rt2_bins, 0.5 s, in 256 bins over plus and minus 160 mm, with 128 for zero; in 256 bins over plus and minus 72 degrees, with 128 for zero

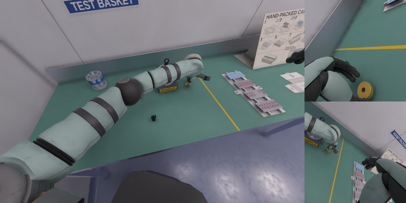R 378 -202 323, 0 0 -100, 100 0 0, 81, tips 13 -31 89, 18 110 90, 3 110 91. L 694 -56 28, 0 0 -100, -100 8 0, 44, tips 13 -11 105, 20 -68 105, 5 -67 105. Base. Camera 198 20 463, 57 19 -80, 24 -97 -6

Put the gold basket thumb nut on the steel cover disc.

0 128 128 128 128 128 128 0 128 128 128 128 128 128 128 128 128 128 128 118 128 128 128 117 128 128 128 128 128 128 128 128 128 128 128 128
